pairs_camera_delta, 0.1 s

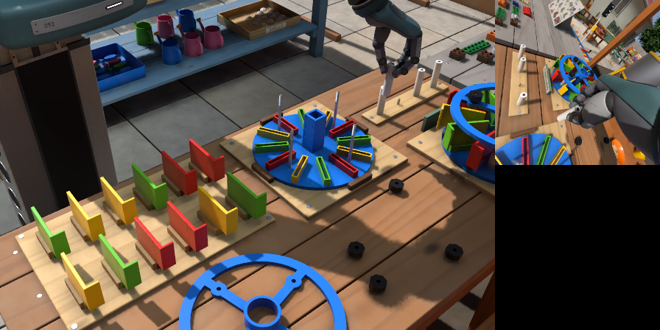R 279 -188 1019, 1 77 64, 99 8 -10, 6, tips 15 34 124, 22 57 126, 4 55 125. Base. Camera 680, 0 -77 -64

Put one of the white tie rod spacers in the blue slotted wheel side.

position x=-32 y=+28 z=-32 rotation rx=+0.0 ry=+3.1 rz=+2.6 grip=-6 thumb thumb_x=+1 thumb_y=+10 thumb_z=-3 index index_x=-1 index_y=-9 index_z=-3 middle middle_x=+0 middle_y=-2 middle_z=-1
